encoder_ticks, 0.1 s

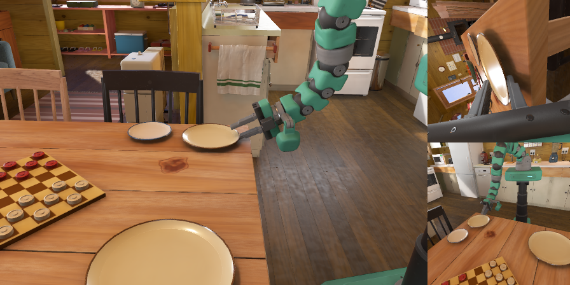R joints 58 25 -29 28 3 -26 -75, 591 -291 28, 90 -15 -41, -40 8 -91, 29. Torso joints 411. Camera 855 618 459, -19 -88 -45, -98 20 1
2712,2333,1715,2369,2079,1747,1195,29,411

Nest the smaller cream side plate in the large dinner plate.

2711,2333,1715,2369,2079,1747,1196,0,411
